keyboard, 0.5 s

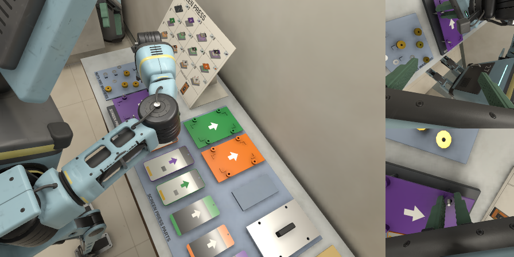R -84 722 653, 0 100 1, 53 0 85, 18. L -226 561 776, 16 66 -73, -13 -72 -68, 110. Base. Camera 1631, 9 83 55, 99 -10 0

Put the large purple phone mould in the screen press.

R> a1 f3 s1 x17 L> f1
